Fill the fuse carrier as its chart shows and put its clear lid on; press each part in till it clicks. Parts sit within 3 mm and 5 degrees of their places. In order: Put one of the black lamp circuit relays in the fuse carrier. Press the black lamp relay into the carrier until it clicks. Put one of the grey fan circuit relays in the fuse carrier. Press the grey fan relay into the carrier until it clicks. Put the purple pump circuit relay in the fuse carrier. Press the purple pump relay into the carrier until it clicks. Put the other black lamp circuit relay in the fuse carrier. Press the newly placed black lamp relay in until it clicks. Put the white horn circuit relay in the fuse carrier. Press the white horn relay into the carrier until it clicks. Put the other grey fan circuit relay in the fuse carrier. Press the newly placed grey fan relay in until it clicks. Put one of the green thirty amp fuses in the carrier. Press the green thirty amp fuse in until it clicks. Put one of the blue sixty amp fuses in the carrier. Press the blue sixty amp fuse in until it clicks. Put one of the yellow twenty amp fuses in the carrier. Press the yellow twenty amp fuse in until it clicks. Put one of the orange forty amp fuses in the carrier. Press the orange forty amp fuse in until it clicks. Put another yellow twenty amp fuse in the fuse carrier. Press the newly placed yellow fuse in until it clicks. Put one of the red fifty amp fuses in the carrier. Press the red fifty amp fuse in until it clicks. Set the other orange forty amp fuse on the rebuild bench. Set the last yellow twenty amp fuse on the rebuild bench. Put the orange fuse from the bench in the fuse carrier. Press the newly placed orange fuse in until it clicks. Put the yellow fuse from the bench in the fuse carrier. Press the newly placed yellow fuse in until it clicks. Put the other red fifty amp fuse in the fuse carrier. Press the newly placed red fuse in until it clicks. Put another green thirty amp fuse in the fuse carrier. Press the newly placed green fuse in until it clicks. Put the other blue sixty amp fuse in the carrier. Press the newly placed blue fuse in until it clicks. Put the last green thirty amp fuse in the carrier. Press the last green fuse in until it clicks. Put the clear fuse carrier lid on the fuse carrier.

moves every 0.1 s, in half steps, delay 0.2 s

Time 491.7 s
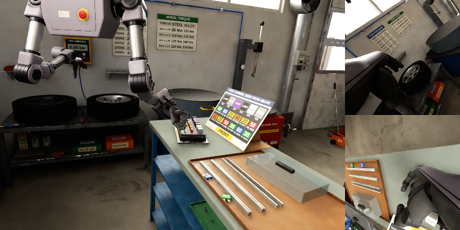C517 R527594527586506449480595477018t515524609i523569609m505544574r489540566l473537559e467538494 L341548629499588548477546414096t515512623i526395624m505394625r484394622l460398603e332537508

R513510437540552468500
R513508439540550468500
R513510439538550466500
R514512443536550467500
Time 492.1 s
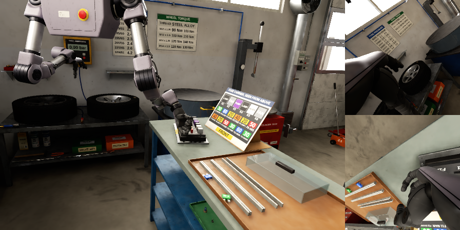C517 R529596513564507423501599510018t515524609i523569609m505544574r489540566l473537559e475533485 L342548629499588548477546414096t515512623i526395624m505394625r484394622l460398603e332537508

R516512443536552467500
R515510447532546469500
R509506464521530481500
R503502490509512493500
